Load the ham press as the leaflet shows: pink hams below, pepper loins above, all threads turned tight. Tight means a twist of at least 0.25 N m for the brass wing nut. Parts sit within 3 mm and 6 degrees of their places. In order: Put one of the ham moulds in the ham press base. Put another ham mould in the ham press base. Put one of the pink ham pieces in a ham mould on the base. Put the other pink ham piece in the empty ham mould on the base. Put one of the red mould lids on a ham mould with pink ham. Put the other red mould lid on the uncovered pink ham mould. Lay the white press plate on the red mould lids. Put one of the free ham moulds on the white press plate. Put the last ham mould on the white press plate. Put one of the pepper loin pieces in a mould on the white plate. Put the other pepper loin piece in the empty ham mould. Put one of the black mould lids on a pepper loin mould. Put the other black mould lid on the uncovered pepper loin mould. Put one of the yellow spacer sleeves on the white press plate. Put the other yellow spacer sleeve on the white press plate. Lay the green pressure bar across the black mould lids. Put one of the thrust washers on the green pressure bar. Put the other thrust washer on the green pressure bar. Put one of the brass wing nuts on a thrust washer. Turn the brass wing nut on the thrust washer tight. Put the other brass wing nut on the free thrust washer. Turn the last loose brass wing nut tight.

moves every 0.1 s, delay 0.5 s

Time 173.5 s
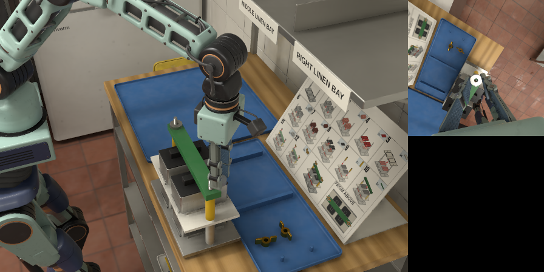C539 R506682438500600500460501408029e433594483

R500503500
R500504500
R500504500
R500504500
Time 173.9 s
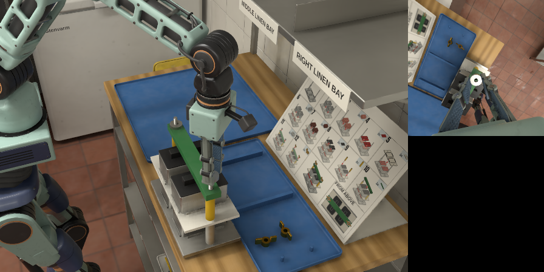C539 R503682441500600500460500408029e430591485

R500503500
hold
hold
hold
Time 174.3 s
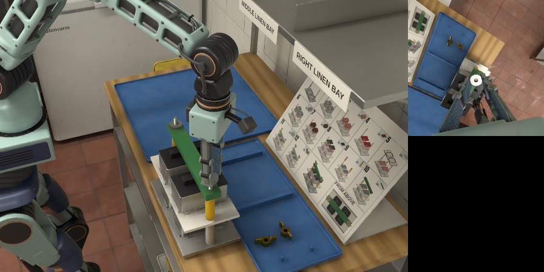C539 R503684441500600500460500408029e430592485

R500507500
R500514500
R500514500
R500510500
hold
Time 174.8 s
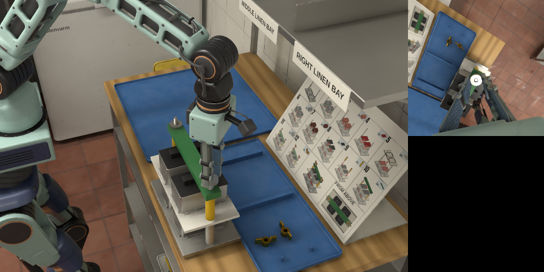C539 R503684441500600500460500408029e431592484

hold
hold
R500501500500500500511
hold
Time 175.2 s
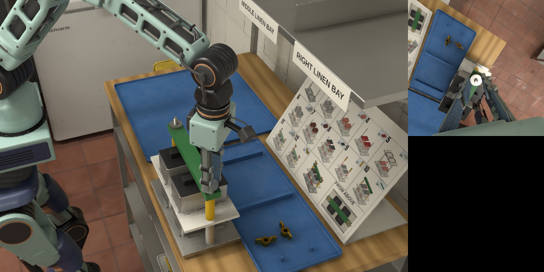C539 R503689441500600500460500408029e432593484

hold
hold
R500494500
R500483500500499500500
